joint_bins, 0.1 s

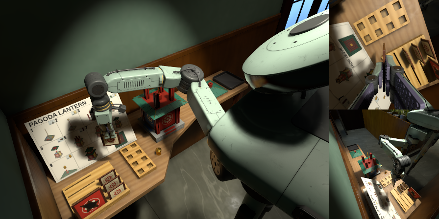R joints 31 102 -77 101 105 -100 17, 683 174 220, 0 0 -100, -83 56 0, 3. Torso joints 604. Base. Camera 56 422 889, 56 -50 -66, -69 -73 -4

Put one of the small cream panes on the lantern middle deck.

136 130 132 125 131 123 134 1 128 128 128 128
